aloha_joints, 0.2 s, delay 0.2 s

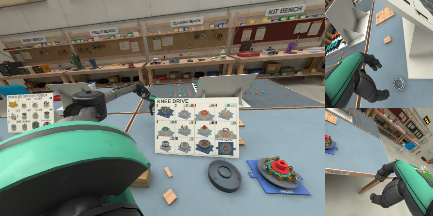R joints 108 92 -83 115 95 -60 4, 478 -351 1114, 16 6 -99, 92 34 17, 39, tips 15 20 125, 24 73 125, 6 74 126, -10 40 66, -21 39 60. L joints 78 85 -83 53 126 -60 -60, 437 671 918, -3 0 -100, -96 27 3, 60, tips 15 -10 124, 24 -84 125, 7 -84 125, -10 -40 66, -22 -39 60. Torso joints 260. Base. Head 55 26. Camera 101 75 1338, 46 73 -50, 81 -57 -9
[1.368, 1.491, -1.449, 0.916, 2.200, -1.042, -1.040, 0.62, 0.015, -0.010, 0.124, 0.024, -0.084, 0.125, 0.007, -0.084, 0.125, -0.010, -0.040, 0.066, -0.022, -0.039, 0.060, 1.886, 1.604, -1.447, 2.007, 1.651, -1.056, 0.074, 0.40, 0.015, 0.020, 0.125, 0.024, 0.073, 0.125, 0.006, 0.074, 0.126, -0.010, 0.040, 0.066, -0.021, 0.039, 0.060, 0.260, 0.000, 0.000, 0.000, 0.959, 0.459]

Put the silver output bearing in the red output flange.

[1.164, 1.400, -1.477, 0.786, 2.494, -0.962, -1.335, 0.62, 0.015, -0.010, 0.124, 0.024, -0.084, 0.125, 0.007, -0.084, 0.125, -0.010, -0.040, 0.065, -0.021, -0.039, 0.059, 1.886, 1.605, -1.447, 2.008, 1.651, -1.056, 0.075, 0.41, 0.015, 0.020, 0.125, 0.024, 0.073, 0.125, 0.006, 0.074, 0.126, -0.010, 0.040, 0.066, -0.021, 0.039, 0.060, 0.260, 0.000, 0.000, 0.000, 0.958, 0.459]
